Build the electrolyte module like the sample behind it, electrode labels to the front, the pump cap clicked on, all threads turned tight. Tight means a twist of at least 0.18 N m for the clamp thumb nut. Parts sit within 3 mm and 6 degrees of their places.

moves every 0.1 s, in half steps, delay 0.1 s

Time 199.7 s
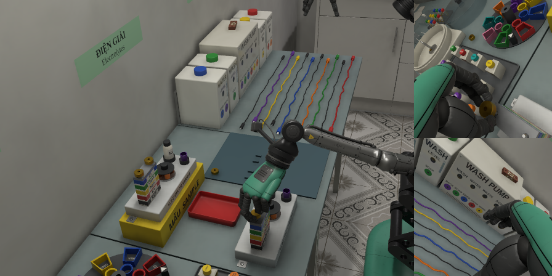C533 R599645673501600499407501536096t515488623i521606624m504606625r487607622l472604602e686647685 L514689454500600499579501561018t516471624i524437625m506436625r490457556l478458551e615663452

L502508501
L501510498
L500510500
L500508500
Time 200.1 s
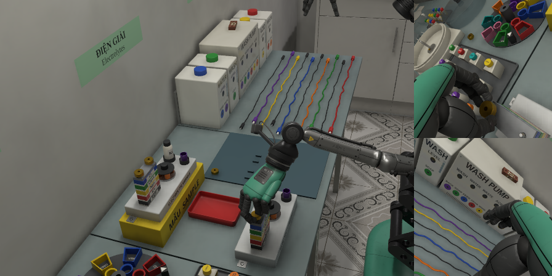C533 R599645673501600499407501536096t515488623i521606624m504606625r487607622l472604602e686647685 L514691454500600499579501561019t516471624i524437625m506437625r490457556l478458551e615663452

hold
hold
L500500500500534500500
L502500501500570500500
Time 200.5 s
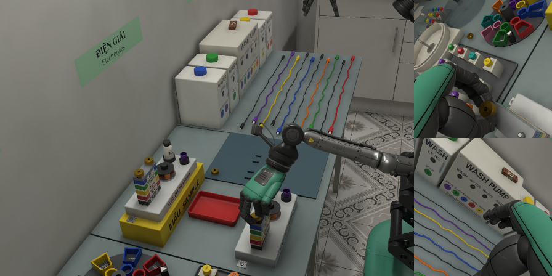C533 R599645673501600499407501536096t515488623i521606624m504606625r487607622l472604602e686647685 L514692454500600499580501560018t516471624i524437625m506437625r490457556l478458551e615663452

L503500500500596500500
L501500498500606500500
L500500500502604501500
L500500500502592501500t499488497i498508498e478490513
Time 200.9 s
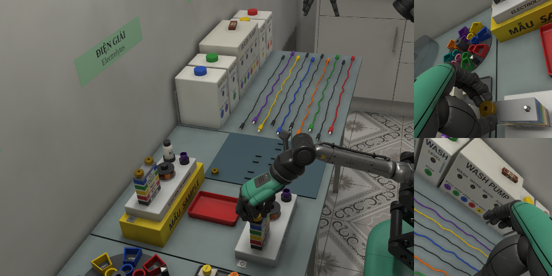C533 R599645673501600499407501536096t515488623i521606624m504606625r487607622l472604602e686647685 L514692454500600499600500496018t518470624i524436625m506437625r490457556l478458551e620664449

L499500502502558501500
hold
L502500501t498489497i499506499m500503499
L502500501500500500500t499488496i499506498m500504498
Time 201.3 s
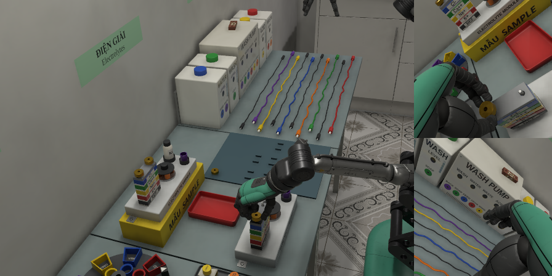C533 R599645673501600499407501536096t515488623i521606624m504606625r487607622l472604602e686647685 L514692454499600500593501463018t517471624i523437625m506437625r490457556l478458551e616663451

Lt499490497i499505498
L500500500t500497499i500502499m500502499
Lt501501500i500499500m500500501
Lt501501500i500499500m500499500
Lt501502500i500498500m500498500
Lt500502500i500497500m500498499
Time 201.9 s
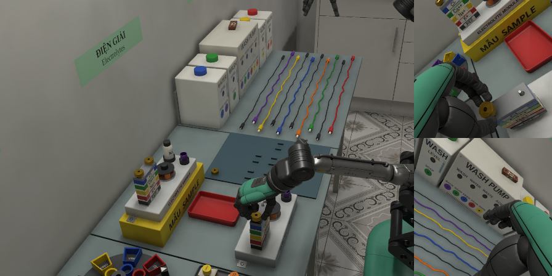C533 R599645673501600499407501536096t515488623i521606624m504606625r487607622l472604602e686647685 L514692454499600500593501463022t517473624i523436625m506436625r490457556l478458551e616663451

Lt500504500i500496500m500496500
Lt500502500i500496500r500501502l500501501
L502500501t499502500r500502504l500501502
L505502515m500498500r500503505l501502505
